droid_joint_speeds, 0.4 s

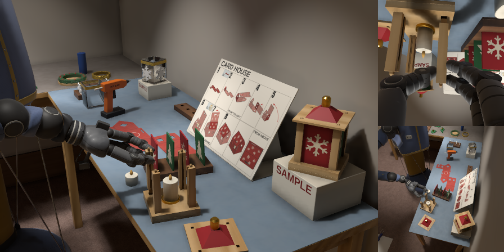R joints 59 61 -69 125 -27 -26 -5, 793 -136 139, 68 56 -47, -64 77 0, 13, tips 0 -18 176, 15 18 178, -15 18 179. Torso joints 611. Base. Camera 1300 -1001 644, -37 84 -39, 92 40 -1

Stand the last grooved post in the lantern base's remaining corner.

[-0.01, 0.00, 0.00, -0.01, 0.01, 0.03, -0.02, 1.00, 0.000, 0.000, 0.000, 0.000, 0.000, 0.000, 0.000, 0.000, 0.000, 0.000, 0.000, 0.000, 0.000]
